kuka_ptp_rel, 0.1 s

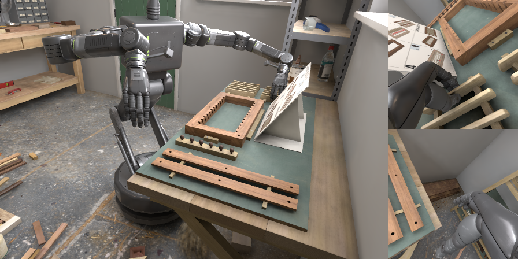R joints 97 54 -81 92 -121 82 -118, 591 -334 986, 0 0 -100, 91 -41 0, 96, tips 15 -12 123, 21 106 124, 4 106 125, -13 107 122, -28 104 102. L joints 57 80 -64 65 134 -71 -89, 426 530 825, 5 -10 -99, -50 86 -11, 2, tips 15 -37 124, 24 -54 126, 6 -55 125, -10 -40 65, -21 -39 59. Torso joints 240. Base. Camera 1270 -648 1333, -70 53 -47, 58 81 5

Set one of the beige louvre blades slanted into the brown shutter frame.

L: PTP_REL {A1 0.09, A2 0.00, A3 0.04, A4 0.03, A5 -0.08, A6 -0.06, A7 0.12}
L: GRIP(0.0)
L: SET_thumb({thumb_x 0.9, thumb_y -5.1, thumb_z -5.1})
L: SET_index({index_x -0.6, index_y 3.4, index_z -2.1})
L: SET_middle({middle_x -0.5, middle_y 3.2, middle_z -2.3})
L: SET_little({little_x 0.4, little_y 0.5, little_z -1.9})
